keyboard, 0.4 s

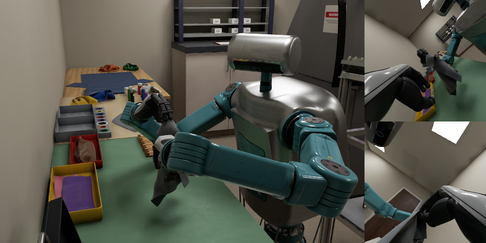R -42 300 951, 48 31 -82, 15 -95 -27, 0, tips 16 43 123, 21 56 125, 4 53 124. L -42 368 769, -18 87 46, 31 50 -81, 23, tips 15 -28 124, 21 -66 125, 4 -66 125. Base. Camera 589, 0 31 95, 100 0 0

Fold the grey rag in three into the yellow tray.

-
